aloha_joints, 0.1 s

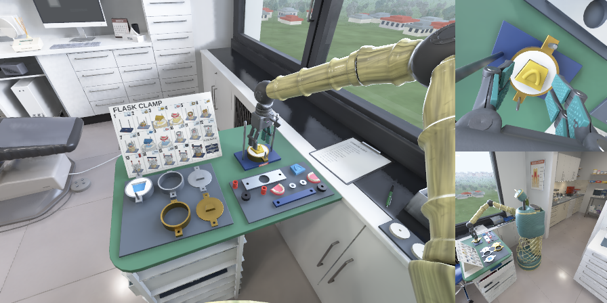R joints 119 29 40 86 -59 -60 9, 852 -216 97, 1 0 -100, -48 87 0, 63. Torso joints 543. Base. Head -5 40. Camera 135 -8 656, 76 -7 -64, -9 -100 0
[2.075, 0.504, 0.701, 1.505, -1.024, -1.054, 0.152, 0.56, 0.543, 0.000, 0.000, 0.000, -0.091, 0.700]

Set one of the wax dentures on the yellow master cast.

[2.141, 0.528, 0.695, 1.558, -1.008, -1.082, 0.147, 0.56, 0.543, 0.000, 0.000, 0.000, -0.093, 0.700]
